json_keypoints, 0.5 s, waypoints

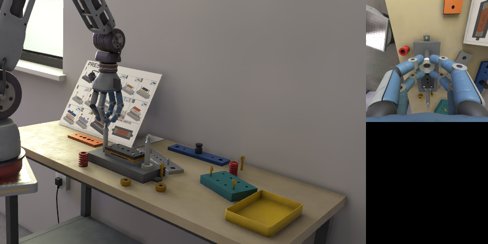R 653 173 948, 0 0 -100, 91 41 0, 10, tips 19 -13 147, 18 13 146, -18 13 147, -18 -13 146. Camera 214 -1160 1308, 46 85 -25, 89 -46 8
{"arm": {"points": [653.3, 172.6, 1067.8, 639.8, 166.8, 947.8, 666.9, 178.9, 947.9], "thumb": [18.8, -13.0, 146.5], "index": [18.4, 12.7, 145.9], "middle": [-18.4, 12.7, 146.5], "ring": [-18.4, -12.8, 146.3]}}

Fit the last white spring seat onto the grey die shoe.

{"arm": {"points": [653.1, 173.0, 1023.9, 644.1, 169.2, 903.9, 662.4, 177.3, 904.0], "thumb": [18.8, -10.4, 145.0], "index": [18.4, 9.6, 144.7], "middle": [-18.4, 8.7, 145.3], "ring": [-18.4, -9.2, 145.0]}}
